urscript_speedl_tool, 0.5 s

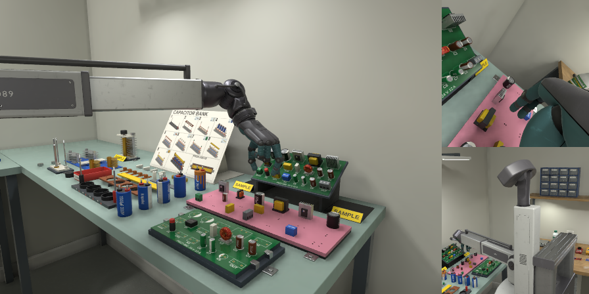R 122 193 738, 1 100 0, 74 -1 -68, 52, tips 15 14 122, 24 81 123, 6 81 123, -8 31 78, -18 33 70. Base. Camera 312, 0 18 98, 100 0 0

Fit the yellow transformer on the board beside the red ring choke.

speedl(in_tool([0.038, 0.075, 0.099, 0.02, -0.01, 0.00]), a=5)
rq_move(112)
set_thumb([0.000, 0.000, 0.000])
set_index([0.000, 0.000, 0.000])
set_middle([0.000, 0.000, 0.000])
set_ring([0.000, 0.000, 0.000])
set_little([0.000, 0.000, 0.000])
set_base([0.000, 0.000, 0.000])
